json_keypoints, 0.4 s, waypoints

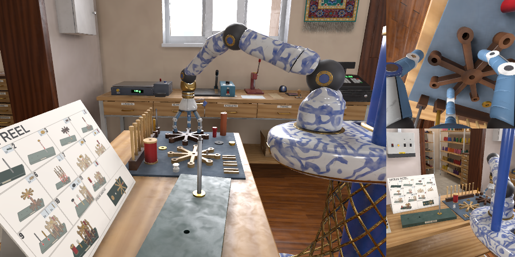R 536 -339 41, 1 3 -100, 0 100 3, 108, tips 0 -62 147, 54 31 147, -54 31 147. Base. Camera 419 904 405, 7 -96 -28, -100 -7 0
{"arm": {"points": [535.1, -342.1, 161.0, 535.9, -402.6, 39.2, 536.0, -274.4, 43.0], "thumb": [0.0, -62.1, 147.0], "index": [54.0, 31.1, 146.6], "middle": [-53.7, 31.2, 146.9]}, "base": [0.0, 0.0, 0.000]}

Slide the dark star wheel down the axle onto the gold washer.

{"arm": {"points": [535.1, -341.6, 146.6, 536.2, -402.3, 24.7, 536.5, -273.7, 28.6], "thumb": [0.0, -62.2, 147.0], "index": [53.5, 30.8, 147.1], "middle": [-54.0, 31.5, 146.9]}, "base": [0.1, 0.0, 0.000]}
